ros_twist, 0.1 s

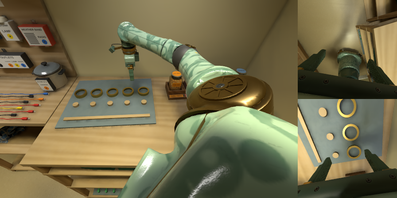R 482 -551 175, -1 -1 -100, 60 -80 1, 88. L 570 150 186, -3 0 -100, 0 -100 0, 110. Base. Head -59 45. Camera 87 -70 582, 36 -61 -70, -86 -51 0

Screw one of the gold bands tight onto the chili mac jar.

right_twist: {linear: {x: 0.000, y: 0.000, z: 0.000}, angular: {x: 0.00, y: 0.00, z: 0.00}}
right_gripper: {position: 0.088}
left_twist: {linear: {x: 0.000, y: 0.000, z: 0.000}, angular: {x: 0.00, y: 0.00, z: 0.00}}
left_gripper: {position: 0.110}
cmd_vel: {linear: {x: 0.122, y: 0.072}, angular: {z: 0.00}}
head: {pan: 0.00, tilt: 0.00}
